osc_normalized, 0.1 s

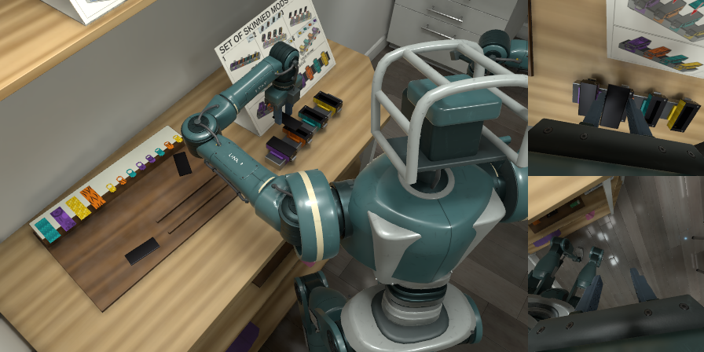R 302 -261 1004, 0 -1 -100, 49 -87 1, 50. L 496 164 906, -1 1 -100, 63 -78 -1, 37. Base. Camera -421 374 1876, 59 -9 -80, -20 -98 -3

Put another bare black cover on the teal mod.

[0.000, 0.000, 0.000, 0.000, 0.000, 0.000, 0.10, 0.068, -0.121, -0.006, -0.001, -0.001, 0.006, 0.37, 0.000, 0.000, 0.000]
